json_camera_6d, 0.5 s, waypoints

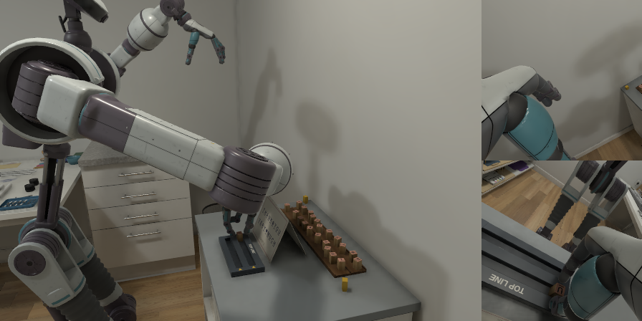R -5 233 1184, 5 95 30, -99 10 -14, 13, tips 22 34 153, 23 82 155, 9 54 91. L -151 -425 1501, 3 96 29, -97 10 -20, 119, tips 21 14 152, 30 -130 154, 6 -130 154. Base. Camera 619, -3 -95 -30
{"right": {"position": [-0.005, 0.233, 1.184], "rotation": [0.162, 0.293, -0.942, -0.985, 0.100, -0.138], "gripper": 0.013, "thumb": [0.022, 0.034, 0.153], "index": [0.023, 0.082, 0.155], "middle": [0.009, 0.054, 0.091]}, "left": {"position": [-0.151, -0.425, 1.501], "rotation": [0.223, 0.279, -0.934, -0.974, 0.098, -0.203], "gripper": 0.119, "thumb": [0.021, 0.014, 0.152], "index": [0.030, -0.130, 0.154], "middle": [0.006, -0.130, 0.154]}, "base": [0.000, 0.000, 0.000]}

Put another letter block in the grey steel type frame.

{"right": {"position": [0.015, 0.126, 1.153], "rotation": [-0.019, 0.300, -0.954, -0.999, 0.041, 0.033], "gripper": 0.013, "thumb": [0.022, 0.034, 0.153], "index": [0.023, 0.082, 0.155], "middle": [0.008, 0.054, 0.093]}, "left": {"position": [-0.151, -0.425, 1.501], "rotation": [0.223, 0.279, -0.934, -0.974, 0.098, -0.203], "gripper": 0.119, "thumb": [0.021, 0.014, 0.152], "index": [0.030, -0.130, 0.154], "middle": [0.006, -0.130, 0.154]}, "base": [0.000, 0.000, 0.000]}
